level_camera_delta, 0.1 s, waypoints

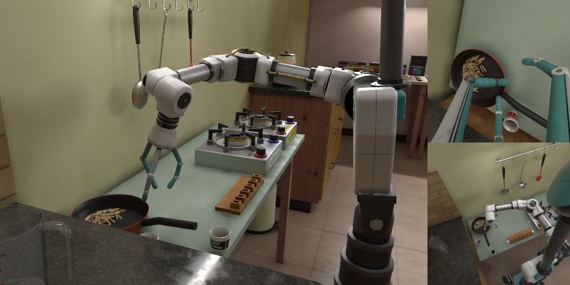R -181 469 1009, -28 95 12, 81 30 -50, 88, tips 0 22 185, 56 32 200, -56 32 200. Camera 1357, 0 31 95, 100 -1 0

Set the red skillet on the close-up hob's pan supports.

R478514439506488503501t500500500i500500500m500500500
